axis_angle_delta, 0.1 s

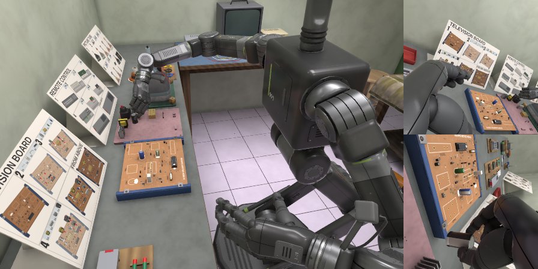R 558 -279 116, 57 22 -79, -37 93 -1, 10, tips 15 29 125, 15 64 126, 7 43 69, -10 40 61, -21 40 56. L 276 350 281, 9 -96 -27, -99 -8 -7, 96, tips 15 12 123, 21 -106 124, 4 -106 125, -13 -107 122, -28 -104 102. Base. Camera 414 658 685, -11 -79 -60, -99 15 -1

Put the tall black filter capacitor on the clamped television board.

right position: 0.0 5.3 0.1; rotation: 0.06 -0.02 -1.00 12.0; gripper: 0.0; thumb: 0.0 0.7 -0.2; index: 0.1 -0.6 -0.2; middle: 0.0 0.0 0.0; ring: 0.0 0.0 0.0; little: 0.0 0.0 0.0
left position: 0.0 0.0 0.0; thumb: 0.0 0.0 0.0; index: 0.0 0.0 0.0; middle: 0.0 0.0 0.0
base: 0.0 0.0 0.0
